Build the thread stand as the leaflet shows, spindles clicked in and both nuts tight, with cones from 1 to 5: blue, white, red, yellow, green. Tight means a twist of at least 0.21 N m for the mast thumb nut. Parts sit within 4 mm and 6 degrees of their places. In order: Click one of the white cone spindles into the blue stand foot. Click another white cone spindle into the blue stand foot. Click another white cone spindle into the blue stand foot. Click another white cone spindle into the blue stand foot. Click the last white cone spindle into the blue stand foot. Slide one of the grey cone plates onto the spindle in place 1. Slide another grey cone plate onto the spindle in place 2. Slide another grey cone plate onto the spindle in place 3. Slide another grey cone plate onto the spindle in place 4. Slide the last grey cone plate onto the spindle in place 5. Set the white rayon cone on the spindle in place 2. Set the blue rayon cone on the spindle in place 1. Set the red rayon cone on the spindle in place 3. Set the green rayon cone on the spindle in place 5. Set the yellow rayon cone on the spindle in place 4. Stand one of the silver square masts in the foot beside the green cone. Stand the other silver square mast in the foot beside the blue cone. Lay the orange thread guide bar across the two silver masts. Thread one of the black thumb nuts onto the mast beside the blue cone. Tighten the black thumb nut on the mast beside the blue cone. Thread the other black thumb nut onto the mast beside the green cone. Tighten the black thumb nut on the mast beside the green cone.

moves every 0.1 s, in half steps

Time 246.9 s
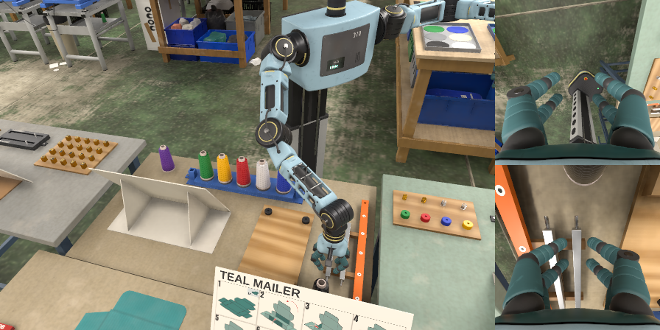C540 R546733403500600500405500531027t518478631i519522631m481522631r481478631e509655467 L712655530500600500459500409048t519532631i519468631m481468631r481532631e685612601

R498528501t500504500i500495500m500495500r500505500
R499514502
Rt500504500i500495500m500495500r500505500
Rt500504500i500495500m500495500r500505500
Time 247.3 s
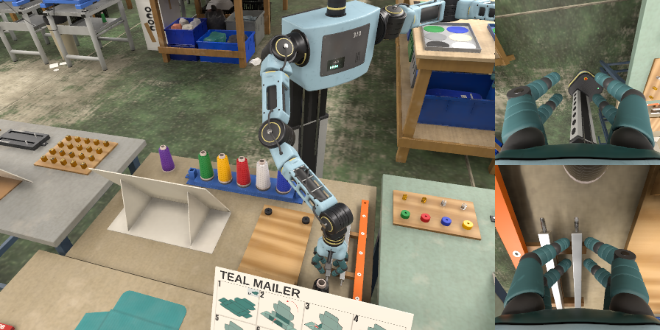C540 R546736403500600500405500531019t518482631i519517631m481517631r481483631e511656467 L712655530500600500459500409048t519532631i519468631m481468631r481532631e685612601

Rt500504500i500495500m500495500r500505500
R498500501t500504500i500495500m500495500r500505500
R498500501501500498500t500504500i500495500m500495500r500505500
Rt501500500i500499500m500499500r500501500
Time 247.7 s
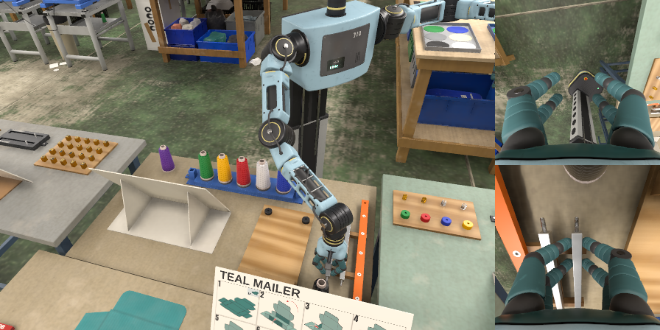C540 R546736403500600500405500531011t518486631i519513632m481513632r481486632e511656467 L712655530500600500459500409048t519532631i519468631m481468631r481532631e685612601

Rt500509496i500485493m500485493r500515493
Rt500518491i500472484m500471484r500528484
Rt500524486i500464475m500463475r500537475
Rt500523487
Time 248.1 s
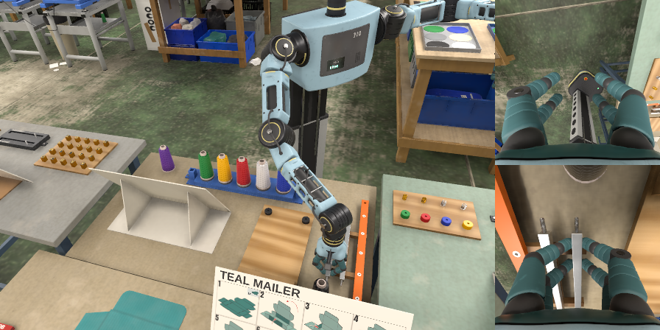C540 R546736403500600500405500531007t518488630i519511630m481511631r481488630e511656467 L712655530500600500459500409048t519532631i519468631m481468631r481532631e685612601

R498496501m500465476r500535476
R498486501t500522488
R498472501
R499452502498498501500e472488495
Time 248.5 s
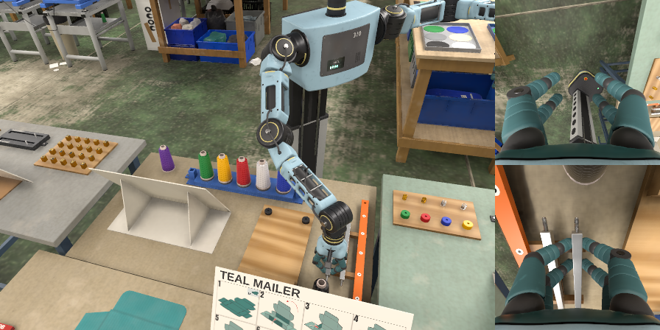C540 R546733403500600500405500531007t518488629i519511630m481511631r481488630e510656467 L712655530500600500459500409048t519532631i519468631m481468631r481532631e685612601

R503438503496494501500
R512432503493486502500
R522436504489478503500
R531442506484470504500
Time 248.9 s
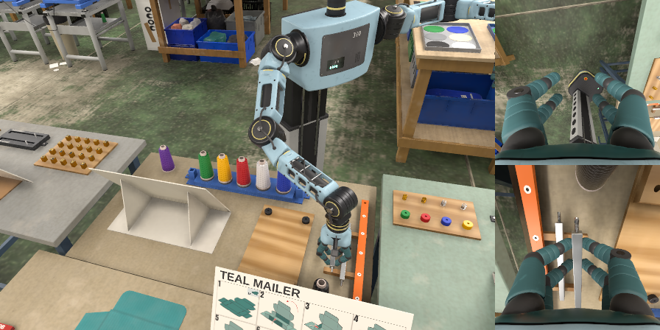C540 R549722403499600494402500522007t518488629i519511630m481511631r481488630e504653467 L712655530500600500459500409048t519532631i519468631m481468631r481532631e685612601

R537448508481464503500
R539450508479462503500
R539452508477460500500
R539450508478460498500
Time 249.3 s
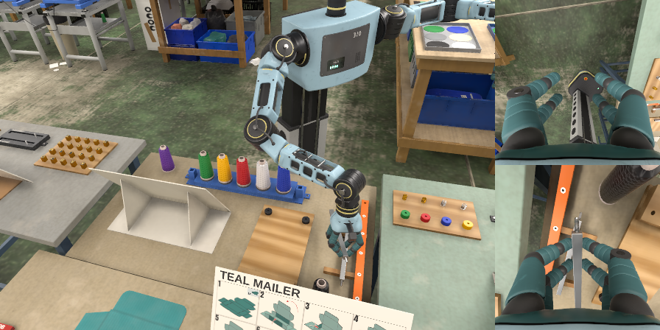C540 R556714404500598480400500499007t518488629i519511630m481511631r481488630e500653467 L712655530500600500459500409048t519532631i519468631m481468631r481532631e685612601

R539450510478458498500
R538450512478458496500
R538450512478458496500e478486498
R538450514479460494500e478484498
